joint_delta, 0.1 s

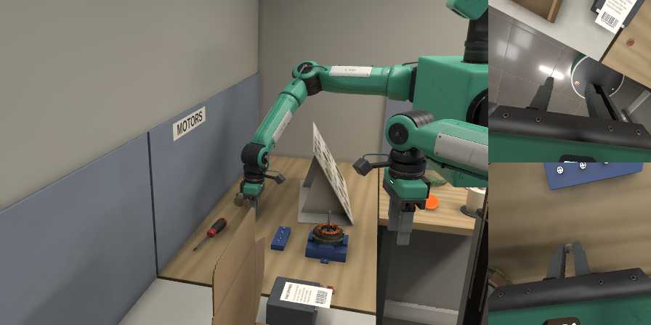R joints 90 33 -125 88 -88 55 -110, 614 -218 897, 0 0 -100, 28 96 0, 14. L joints 89 89 -84 141 -87 93 -128, 346 370 1138, 0 0 -100, 0 -100 0, 51. Torso joints 769. Base. Camera 660 1187 1563, -1 -95 -32, -100 1 0

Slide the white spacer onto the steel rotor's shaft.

R530506492591470508586495 L500499500500500500500500 B500500500
